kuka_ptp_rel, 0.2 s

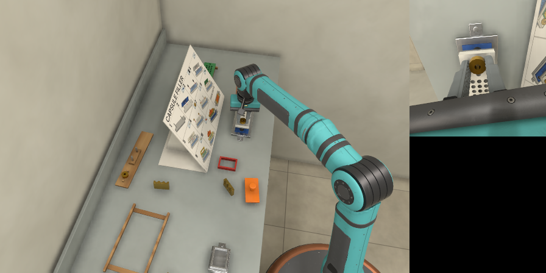R joints 66 7 95 0 78 30, 331 -613 76, 0 0 -100, 99 -11 0, 24. Base. Camera 550 377 1185, -4 -64 -77, -100 6 1

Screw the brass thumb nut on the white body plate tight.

PTP_REL {A1 0.08, A2 0.01, A3 0.00, A4 0.28, A5 -0.06, A6 23.55}
GRIP(13.4)
